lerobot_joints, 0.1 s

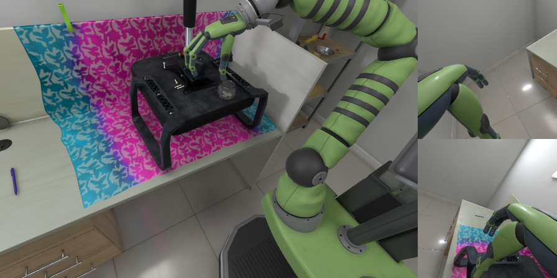R joints 11 -44 -17 114 -15 51 -17, 268 -540 490, 22 -2 -98, 93 -31 21, 73, tips 15 -8 145, 23 79 144, 6 80 144. L joints -54 20 -6 74 -39 76 49, 518 -47 560, 0 0 -100, -100 0 0, 118, tips 15 27 141, 23 -110 144, 6 -110 144. Torso joints 410. Camera 537 -124 785, -39 -52 -76, -87 49 11
{"right_j1.pos": 11.2, "right_j2.pos": -43.7, "right_j3.pos": -16.7, "right_j4.pos": 113.9, "right_j5.pos": -14.7, "right_j6.pos": 50.9, "right_j7.pos": -16.6, "right_grip.pos": 62, "right_thumb_x.pos": 15.0, "right_thumb_y.pos": -8.5, "right_thumb_z.pos": 145.5, "right_index_x.pos": 23.1, "right_index_y.pos": 79.4, "right_index_z.pos": 143.9, "right_middle_x.pos": 6.1, "right_middle_y.pos": 79.8, "right_middle_z.pos": 143.8, "left_j1.pos": -54.2, "left_j2.pos": 20.2, "left_j3.pos": -5.8, "left_j4.pos": 74.0, "left_j5.pos": -38.7, "left_j6.pos": 75.9, "left_j7.pos": 48.6, "left_grip.pos": 100, "left_thumb_x.pos": 15.1, "left_thumb_y.pos": 27.5, "left_thumb_z.pos": 140.9, "left_index_x.pos": 23.1, "left_index_y.pos": -110.2, "left_index_z.pos": 143.8, "left_middle_x.pos": 6.1, "left_middle_y.pos": -110.3, "left_middle_z.pos": 143.7, "t1.pos": 410.4}

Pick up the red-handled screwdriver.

{"right_j1.pos": 18.0, "right_j2.pos": -50.1, "right_j3.pos": -19.1, "right_j4.pos": 119.2, "right_j5.pos": -17.0, "right_j6.pos": 42.5, "right_j7.pos": -13.0, "right_grip.pos": 53, "right_thumb_x.pos": 15.0, "right_thumb_y.pos": -1.5, "right_thumb_z.pos": 144.5, "right_index_x.pos": 23.1, "right_index_y.pos": 75.4, "right_index_z.pos": 143.9, "right_middle_x.pos": 6.1, "right_middle_y.pos": 75.8, "right_middle_z.pos": 143.8, "left_j1.pos": -54.2, "left_j2.pos": 20.1, "left_j3.pos": -5.8, "left_j4.pos": 74.2, "left_j5.pos": -38.8, "left_j6.pos": 75.7, "left_j7.pos": 48.7, "left_grip.pos": 100, "left_thumb_x.pos": 15.1, "left_thumb_y.pos": 27.5, "left_thumb_z.pos": 140.9, "left_index_x.pos": 23.1, "left_index_y.pos": -110.2, "left_index_z.pos": 143.8, "left_middle_x.pos": 6.1, "left_middle_y.pos": -110.3, "left_middle_z.pos": 143.7, "t1.pos": 410.4}
